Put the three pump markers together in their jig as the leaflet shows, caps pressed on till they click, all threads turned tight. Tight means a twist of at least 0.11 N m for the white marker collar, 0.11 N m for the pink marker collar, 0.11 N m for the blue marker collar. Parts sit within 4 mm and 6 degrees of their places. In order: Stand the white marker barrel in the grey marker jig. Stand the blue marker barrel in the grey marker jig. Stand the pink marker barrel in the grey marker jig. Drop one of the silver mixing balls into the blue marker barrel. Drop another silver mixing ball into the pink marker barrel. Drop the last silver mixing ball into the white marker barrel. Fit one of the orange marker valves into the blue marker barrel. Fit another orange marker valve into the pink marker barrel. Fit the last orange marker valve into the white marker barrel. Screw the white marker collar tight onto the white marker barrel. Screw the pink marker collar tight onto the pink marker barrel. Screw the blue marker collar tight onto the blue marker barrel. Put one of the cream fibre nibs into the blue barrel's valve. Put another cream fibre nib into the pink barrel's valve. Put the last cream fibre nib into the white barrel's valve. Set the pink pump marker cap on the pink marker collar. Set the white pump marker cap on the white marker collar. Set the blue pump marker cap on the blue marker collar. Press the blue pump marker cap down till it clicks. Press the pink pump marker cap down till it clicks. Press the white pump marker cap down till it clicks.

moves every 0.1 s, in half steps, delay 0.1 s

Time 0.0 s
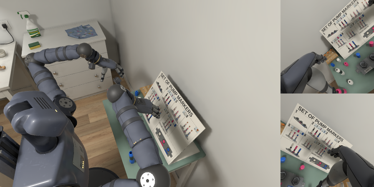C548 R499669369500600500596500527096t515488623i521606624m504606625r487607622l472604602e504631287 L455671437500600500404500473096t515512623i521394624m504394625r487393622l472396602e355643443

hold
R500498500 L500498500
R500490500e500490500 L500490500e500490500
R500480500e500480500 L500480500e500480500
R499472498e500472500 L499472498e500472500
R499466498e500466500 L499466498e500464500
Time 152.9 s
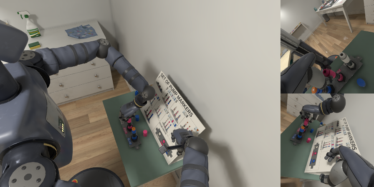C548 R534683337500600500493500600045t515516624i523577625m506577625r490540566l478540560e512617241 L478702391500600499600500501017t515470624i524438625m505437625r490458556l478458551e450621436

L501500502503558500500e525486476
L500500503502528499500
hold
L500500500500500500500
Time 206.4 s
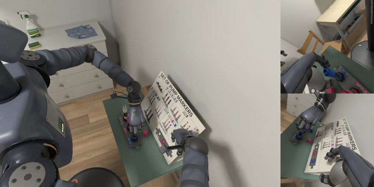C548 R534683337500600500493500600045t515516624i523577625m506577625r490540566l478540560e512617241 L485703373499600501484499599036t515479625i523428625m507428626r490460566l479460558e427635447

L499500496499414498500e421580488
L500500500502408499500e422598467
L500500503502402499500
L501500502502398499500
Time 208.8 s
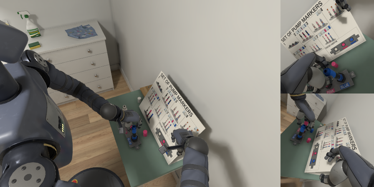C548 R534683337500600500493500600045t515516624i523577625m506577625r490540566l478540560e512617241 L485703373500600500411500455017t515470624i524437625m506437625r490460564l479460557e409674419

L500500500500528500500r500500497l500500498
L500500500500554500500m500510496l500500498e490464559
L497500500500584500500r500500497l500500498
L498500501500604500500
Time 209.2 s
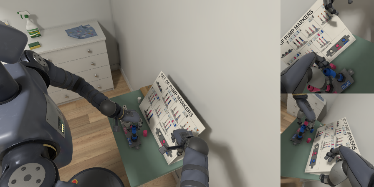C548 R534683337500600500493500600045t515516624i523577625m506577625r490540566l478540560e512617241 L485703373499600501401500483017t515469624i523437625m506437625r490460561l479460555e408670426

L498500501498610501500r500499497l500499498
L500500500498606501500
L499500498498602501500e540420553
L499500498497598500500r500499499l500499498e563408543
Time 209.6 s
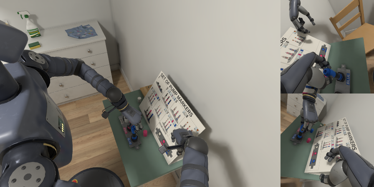C548 R534683337500600500493500600045t515516624i523577625m506577625r490540566l478540560e512617241 L485703373499600502420499559017t515470624i523437625m506438625r490459558l478459553e409654443

L501500502497594500500e579404530
L501500504498590501500e576432506
L501500502500592503500t501480493r499499499
L500500500500598503500
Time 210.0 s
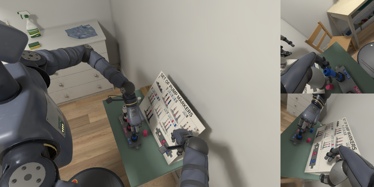C548 R534683337500600500493500600045t515516624i523577625m506577625r490540566l478540560e512617241 L485703373500600501477499597017t515470624i523437625m506438625r490458557l478458551e423636449

L500500500498604501500
L500500500498608501500e580494449
L500500500500610500500
L500500500500610500500
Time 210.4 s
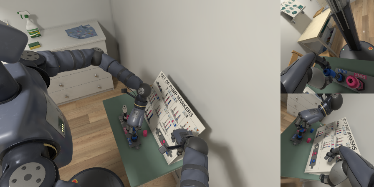C548 R534683337500600500493500600045t515516624i523577625m506577625r490540566l478540560e512617241 L485703373500600500553500585017t515470624i523437625m506437625r490458556l478458551e439635440

L500500500500610500500
L498500501502610499500e564480437
L498500501502610499500
L501500502503608500500
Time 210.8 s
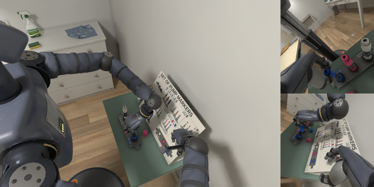C548 R534683337500600500493500600045t515516624i523577625m506577625r490540566l478540560e512617241 L485703373500600500598500518017t515470624i523437625m506437625r490458556l478458551e454633426

L501500502503596500500e534478460
L500500500500576500500
L500500500500548500500
L498500501500520500500
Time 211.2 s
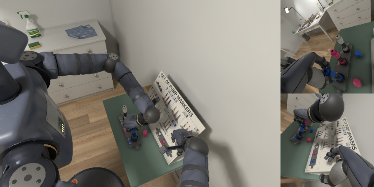C548 R534683337500600500493500600045t515516624i523577625m506577625r490540566l478540560e512617241 L485703373500600500589500455017t515470624i523437625m506437625r490458556l478458551e462629417

hold
L500500500
Lt501481494r500499499
Lt500491498i500505499m500504499
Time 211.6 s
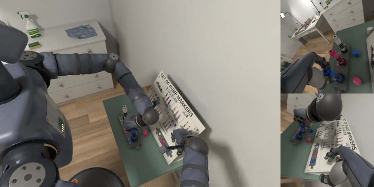C548 R534683337500600500493500600045t515516624i523577625m506577625r490540566l478540560e512617241 L485703374500600500587500451017t515470624i523437625m506437625r490458556l478458551e462628416

L500500500500498500500t500501500i500499500m500499500r500501500
L500500500500492500500t500501500i500498500m500498500r500501500
L500500500500482500500t500502500i499497500m500497500
L500500500500452500500t500503500i500496500m500497500
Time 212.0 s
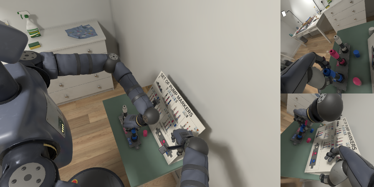C548 R534683337500600500493500600045t515516624i523577625m506577625r490540566l478540560e512617241 L485703373500600500589500454021t515472624i524435626m506435625r490458556l478458551e462629416

L497500500500416500500t500507500i500494500m500494500r500501502l500501502e476514531
L498500501500396500500t500506500r500501506l500501503
L498500501499390498500m500496500r500501505l501502506
L498502501499390498500l500500504e443518562
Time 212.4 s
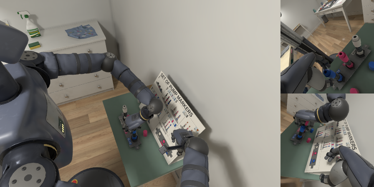C548 R534683337500600500493500600045t515516624i523577625m506577625r490540566l478540560e512617241 L485703373500600501599500517033t514478624i523429626m506429625r490459560l478460553e457632422

L500500500500390500500r500500502l500500502
L499498498500390500500r500500502l500500502
L499500498499388498500t501500500r500500502e418510565
L500500500500388497500r500500502
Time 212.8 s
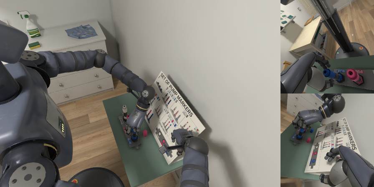C548 R534683337500600500493500600045t515516624i523577625m506577625r490540566l478540560e512617241 L485703373499600501553500585035t514479624i523428626m506428625r490460563l478460557e444636436

L500500500500390497500r500500502l501500501
L499500498499396498500r500500502l501500501
L499498498499404498500
L499498496499410498500l500501501e433534510
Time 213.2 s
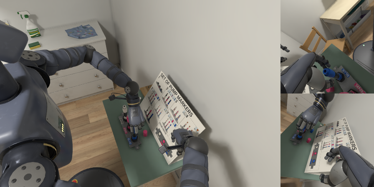C548 R534683337500600500493500600045t515516624i523577625m506577625r490540566l478540560e512617241 L485703373499600501475499597035t515479624i523428626m506428625r490460565l479460559e427636447

L499498496499412498500e419582485
L500500500502408499500e420598466
L500500503502402499500
L501500502502396499500
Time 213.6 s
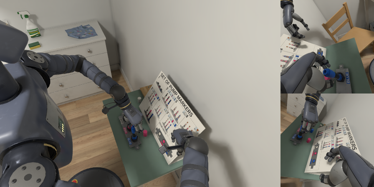C548 R534683337500600500493500600045t515516624i523577625m506577625r490540566l478540560e512617241 L485703373499600500420499559035t515479624i523428626m506428625r490460566l478461560e411649445

L503500500502392499500
L502500499502390499500
L502500499502402499500
L499500498503422500500
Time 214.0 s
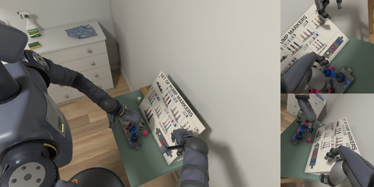C548 R534683337500600500493500600045t515516624i523577625m506577625r490540566l478540560e512617241 L485703373500600499401500484035t515479624i523428626m506428625r490460566l478461560e406666431

L497500500503450500500
L499500498503478500500
L500500500
hold
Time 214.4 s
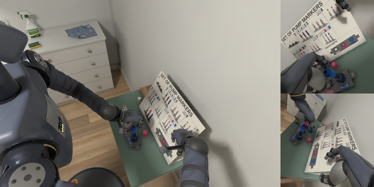C548 R534683337500600500493500600045t515516624i523577625m506577625r490540566l478540560e512617241 L485703373501600500411501454035t515479624i523428626m506428625r490460566l478461560e408674419

Lt500499500i500502500m500501500
Lt500495500i500506500m500505500
hold
Lt500495500i500506500m501505500
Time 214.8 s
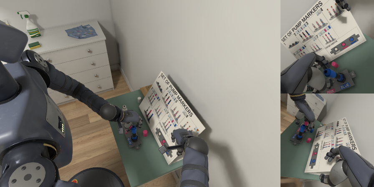C548 R534683337500600500493500600045t515516624i523577625m506577625r490540566l478540560e512617241 L485703373500600501411500455029t515476624i523432626m506431625r490460566l478461560e408674418

Lt500496500i500506500m501505500
Lt500496500i500506500m500505500
Lt500501500i500501500m500505500
Li500500499m500506500
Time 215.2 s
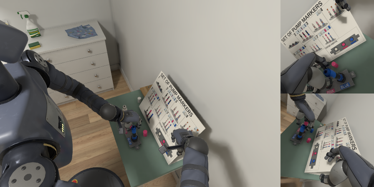C548 R534683337500600500493500600045t515516624i523577625m506577625r490540566l478540560e512617241 L485703373500600501411500455021t515473625i524437626m506437626r490460566l478461560e408674418

Lt500493499i500506499m500502499
Lt501481495i499510497m499505497r500500498l501499498
Lt501481495r500500497
L500500500500512500500t502480494i498510496m500507496l501499497
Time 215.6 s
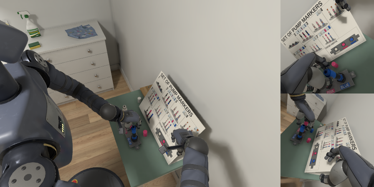C548 R534683337500600500493500600045t515516624i523577625m506577625r490540566l478540560e512617241 L485703373500600501411500455018t515472624i524439626m506439625r490460565l479461558e408674418

L500500500500530500500t503480494i498512496m500508496r500500497
L500500500498556501500r500500497l500500498e490462562
L500500500498586501500t503479493l500500498
L498500501500604500500t503477493i497513496m499509497r500500497l500500498
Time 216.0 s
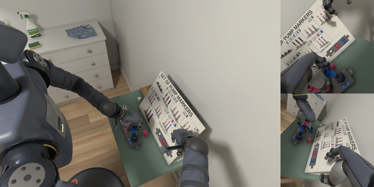C548 R534683337500600500493500600045t515516624i523577625m506577625r490540566l478540560e512617241 L485703373500600501401500485017t515472624i525439626m506439625r490460561l479460556e407670425

L497500500498610501500t503475491i497514495m499510496l500499498
L499500498498606501500t504473490i497516494m500511495r500499497l500499498
L499500498498600501500m500511495l500499498e543420553
L499500498498596501500r500499498l500499498e563412543
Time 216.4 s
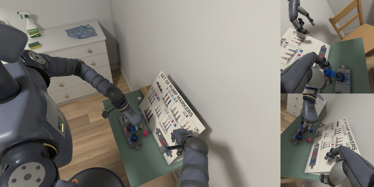C548 R534683337500600500493500600045t515516624i523577625m506577625r490540566l478540560e512617241 L485703373500600501420499561017t515471624i525439626m506439625r490459558l478459553e409654442

L498500501498594501500e579406530
L501500504498592501500e575432507
L500500503498592501500i496516494r500499499
L497500500498598501500
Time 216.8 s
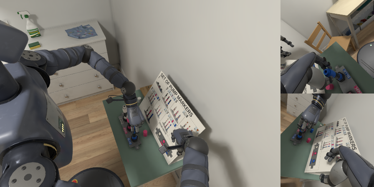C548 R534683337500600500493500600045t515516624i523577625m506577625r490540566l478540560e512617241 L485703373500600501478499598016t515471624i525439626m506439625r490459557l478458551e424637448

L500500500498604501500
L500500500498606501500e584496447
L500500500501608502500
L500500500501610502500
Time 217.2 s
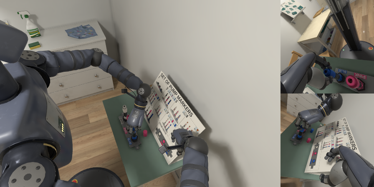C548 R534683337500600500493500600045t515516624i523577625m506577625r490540566l478540560e512617241 L485703373500600500553500585016t515471624i525439626m506439625r490458556l478458551e439636439

L500500500500610500500e573484435
L498500501500608500500
L500500503502596499500
L500500503503580500500t499473490i496518493m500508496r499499500
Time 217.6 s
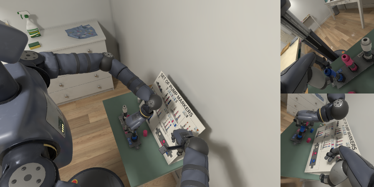C548 R534683337500600500493500600045t515516624i523577625m506577625r490540566l478540560e512617241 L485703373500600500598500519016t520471624i524438626m505441624r490458556l478458551e454633425

L498500504501566502500t495474490i496519493e526486469
L500500506500554500500t493474490m501505497
L500500506500546500500t491474490m501504498
L500498506502538499500
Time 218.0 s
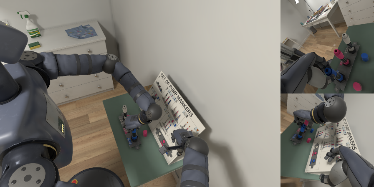C548 R534683337500600500493500600045t515516624i523577625m506577625r490540566l478540560e512617241 L485703373499600500596501473015t524470624i523437626m505444623r490457556l478458551e460631418

L501498504502524499500t488475490i498521492m501502499
L502500506502510499500
Lt487475490
hold
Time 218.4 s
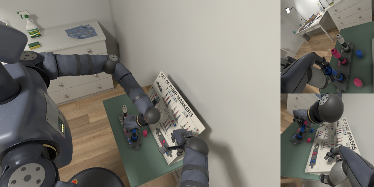C548 R534683337500600500493500600045t515516624i523577625m506577625r490540566l478540560e512617241 L485703373499600500591501459014t524470624i524437626m505444624r490457556l478458551e462630416

L500500503500500500500t485475490
hold
Lt484474490m501501499
L500500503
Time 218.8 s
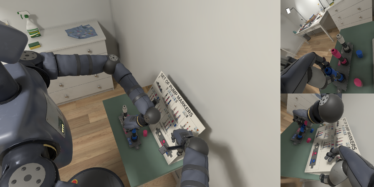C548 R534683337500600500493500600045t515516624i523577625m506577625r490540566l478540560e512617241 L485703373498600500591501459015t523470624i524437626m505444624r490457556l478458551e462630416

hold
Lt500488497i499510497m500501500
Lt516511504i501493502m499499501
Lt515517505i501490502m499499500
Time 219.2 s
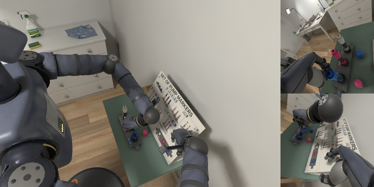C548 R534683337501600500493500600045t515516624i523577625m506577625r490540566l478540560e512617241 L484703373498600500591502459000t505455619i523444624m506443624r490457556l478458551e462630416

Lt512517505i500490502m499498500
Lt510517504i500493500m500496500
Lt509522505i500491500m500490501r500501502l500501501
Lt509528504i500493499m501488501r500500504l500500503
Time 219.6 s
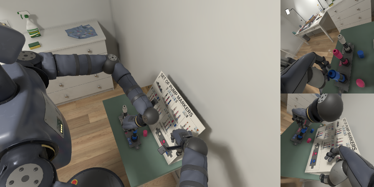C548 R533683337501600500493500600045t515516624i523577625m506577625r490540566l478540560e512617241 L483702372499600500591502458008t510459620i524432626m505440624r490457556l478458551e462630416

Lt511532505m501490501r500501504l500501504
Lt512533504i500499500r501503504
Lt504510501i500501500r500502504l501502504
Lt496493500i500501500m500499500r500502503
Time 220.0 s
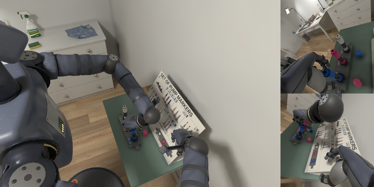C548 R534683337500600500493500600045t515516624i523577625m506577625r490540566l478540560e512617241 L485703373499600501591501458048t521491625i524427626m506428625r490460561l478460555e462630416

Lt495488500r500500502l501501503
Lt496490500r500500502
Ll500500502
Lr500500502
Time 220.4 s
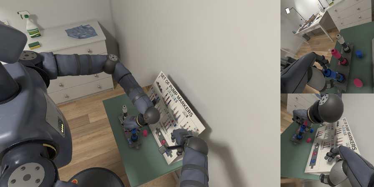C548 R534683337501600500493500600045t515516624i523577625m506577625r490540566l478540560e512617241 L485703373499600500591501459037t515480625i524427626m506428625r490460565l479461559e462630416

L501500502i500501500
L500498503
L500498503502494499500
L500500503502484499500
